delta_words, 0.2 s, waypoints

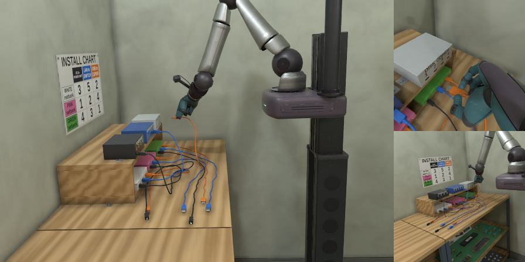R -103 306 1596, -46 89 -4, -13 -2 99, 4, tips 19 34 106, 18 60 108, 6 45 62, -10 42 56, -22 41 51. Base. Camera 496, -1 22 97, 100 5 0

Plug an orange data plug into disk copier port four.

R away 70 cw 2 close 4t501515491i504483490m500500500r501499501l500500500 B500500500
